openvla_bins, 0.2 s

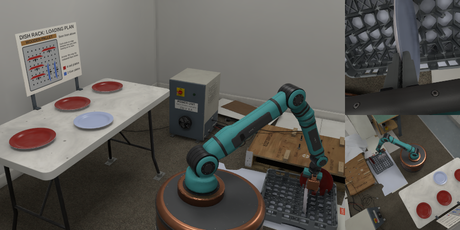R 894 471 2135, -12 88 46, 91 28 -30, 3. Base. Camera 1574, 0 -91 -42

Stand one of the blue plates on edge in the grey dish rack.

127 131 130 127 128 126 0 128 128 128
